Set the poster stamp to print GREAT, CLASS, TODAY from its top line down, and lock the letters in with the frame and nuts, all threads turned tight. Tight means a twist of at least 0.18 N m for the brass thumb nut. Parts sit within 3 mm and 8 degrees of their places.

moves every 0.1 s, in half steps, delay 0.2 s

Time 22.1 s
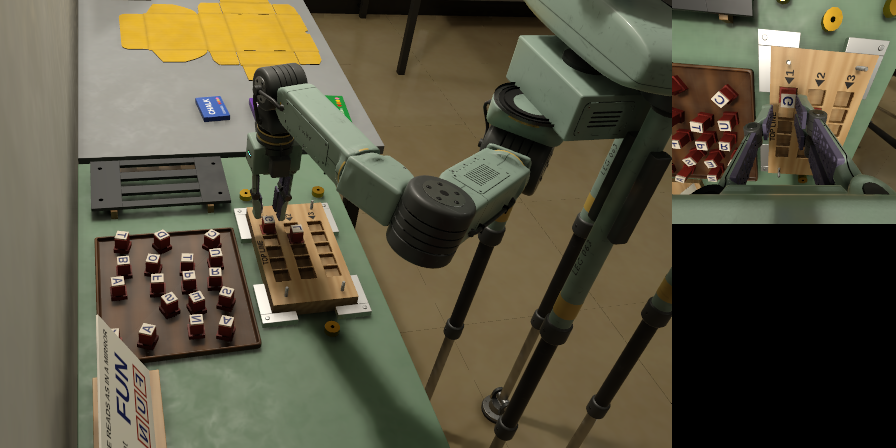C539 R496698493500600500588500547028e552639423

R460500435500416500500e519496488
R459500432500412502500
R460506435500414502500
R462510437500418502500
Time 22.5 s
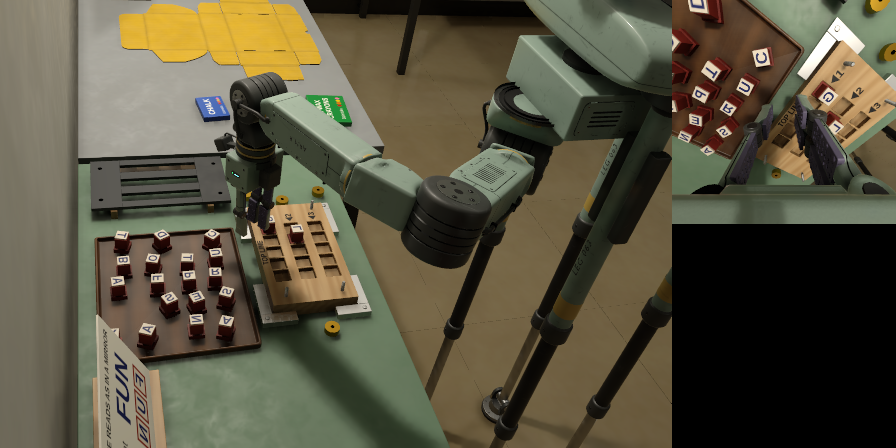C539 R489698481501600500551500586028e556637420

R468518445500432500500
R473524457500444500500
R482524471500462502500
R490514483498478501500
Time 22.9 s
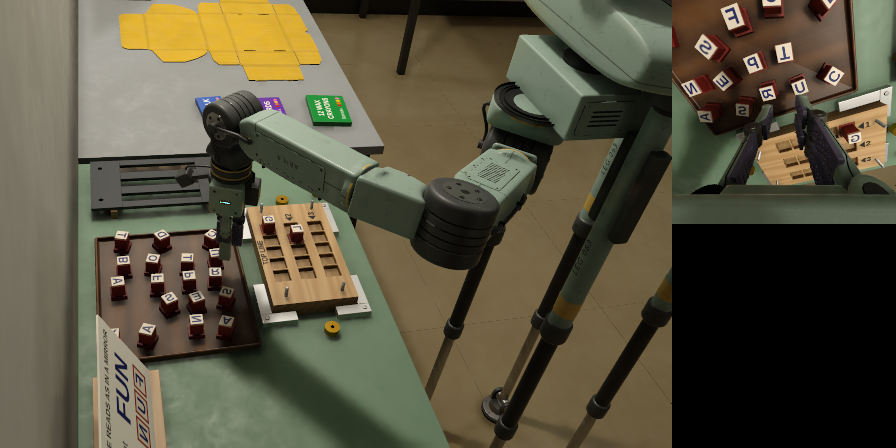C539 R480702467500600501492499600028e558637420

R496506491
R498502500500498500500
hold
R500500500500500500500
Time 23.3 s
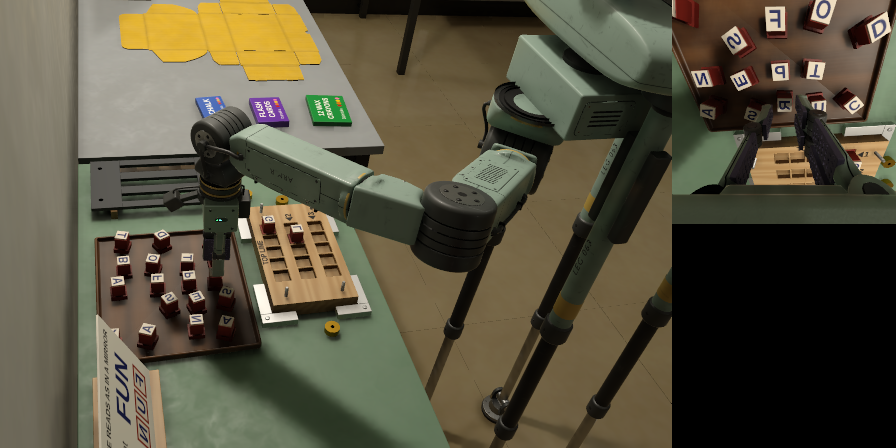C539 R479704464500600500482500598028e557638420

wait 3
R501508502
R501516502500498500500
R500524500
R500526500
